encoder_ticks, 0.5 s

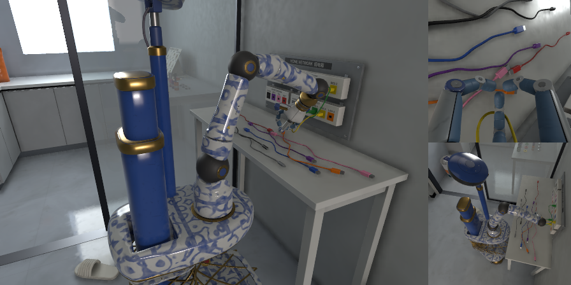R joints -16 15 -17 99 42 80 -56, 458 160 45, -13 60 -79, 76 57 31, 14, tips 0 -15 133, 13 7 133, -13 7 133. Torso joints 261. Base. Camera -255 -726 443, 37 84 -39, 91 -41 -1
1871,2217,1854,3174,2521,2962,1410,14,0,-15,133,13,7,133,-13,7,133,261,0,0,2048

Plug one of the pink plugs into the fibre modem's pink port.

1848,2214,1870,3233,2542,2887,1417,14,0,-15,132,13,8,133,-14,7,133,261,0,0,2048
